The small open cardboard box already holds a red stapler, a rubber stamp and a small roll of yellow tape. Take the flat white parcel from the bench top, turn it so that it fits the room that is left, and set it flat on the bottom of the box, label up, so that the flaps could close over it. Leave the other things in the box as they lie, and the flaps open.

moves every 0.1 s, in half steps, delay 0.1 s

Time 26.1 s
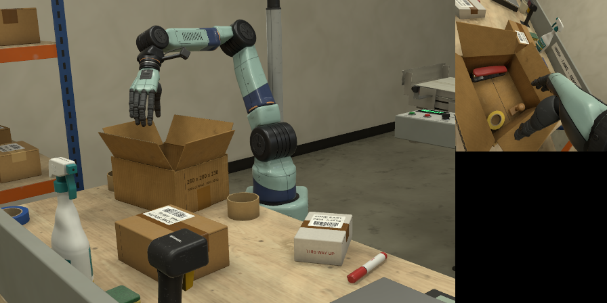C514 R441583663500600500486500401096t515488623i521606624m504606625r487607622l472604602e505537762

hold
Rt500499499i500502499
Rt500492497i500509496m500505498r500503499
Rt498485492i500514492m500514492r500510495l499505497
Rt499480488i500521486m500517489r500514491l499511492
Rt500483487i500519485m500516488r500520485l498518484
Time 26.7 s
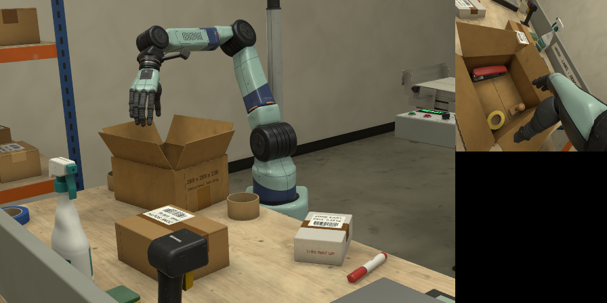C514 R441583663500600500486500401096t515481620i521611622m504611623r487610620l472605602e505537762

Rt500490491m500511490l499514487
Rt501495494m500508493r500510491
Rl499505495
Rl499503496
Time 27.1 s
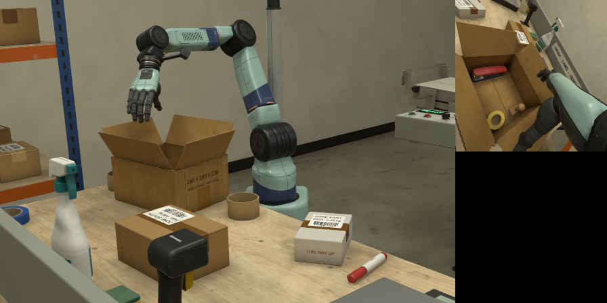C514 R441583663500600500486500401096t514464608i521629608m504628610r487629606l470622587e505537762

R500498500
R502492496500498502500
R507480490500498506500
R513466481499496510500e519486483
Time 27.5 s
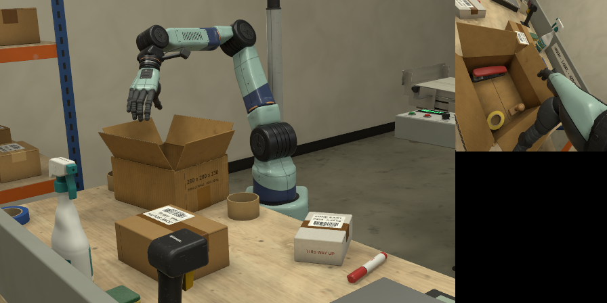C514 R441582663499600500487500401096t515464606i521630607m504630608r487631604l470623585e505537762

R520452471501494514500e530480474
R529440460501490518500e535476465
R538430451502486522500e541474459
R549424440502484524500e546472451
